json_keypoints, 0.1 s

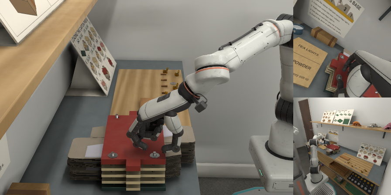R 597 385 129, 4 0 -100, 98 -18 4, 21, tips 23 37 155, 24 96 156, 9 62 105, -14 59 92, -31 57 82. Base. Camera 622 1372 759, 0 -91 -42, -100 0 1
{"arm": {"points": [592.0, 384.5, 249.1, 576.6, 388.4, 128.4, 616.8, 380.9, 129.9], "thumb": [23.4, 36.7, 154.8], "index": [24.2, 96.1, 156.1], "middle": [9.2, 61.7, 105.1], "ring": [-14.2, 58.8, 91.9], "little": [-30.8, 57.4, 82.4]}, "base": [0.0, 0.0, 0.000]}

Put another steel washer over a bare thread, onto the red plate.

{"arm": {"points": [592.3, 384.6, 262.8, 576.6, 388.4, 142.1, 617.0, 380.9, 143.6], "thumb": [23.4, 36.8, 154.8], "index": [24.2, 96.2, 156.1], "middle": [9.3, 62.0, 104.8], "ring": [-14.3, 57.8, 93.0], "little": [-30.4, 57.0, 83.2]}, "base": [-0.2, -0.1, 0.000]}
